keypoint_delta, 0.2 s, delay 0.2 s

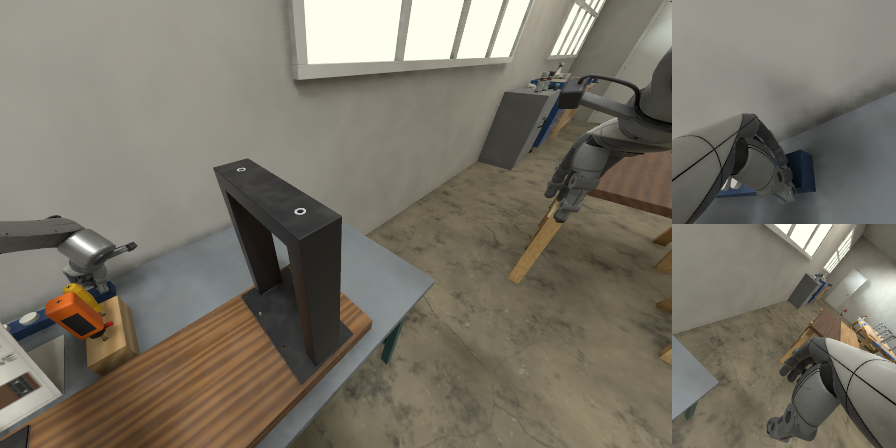R 369 196 316, 0 100 0, 59 0 80, 62, tips 12 12 134, 25 90 135, 6 90 135, -11 91 131. L -750 595 436, -14 98 -17, 92 7 -38, 0, tips 18 -39 122, 19 -61 124, 7 -47 77, -11 -43 69. Base. Head -2 37. Camera 1291, 0 61 79, 100 0 0

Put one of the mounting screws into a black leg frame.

R500500500t500500500i500500500m500500500r500500500 L500491500499501500499501500t500495499i501504498m500500495r500500495 B500500500
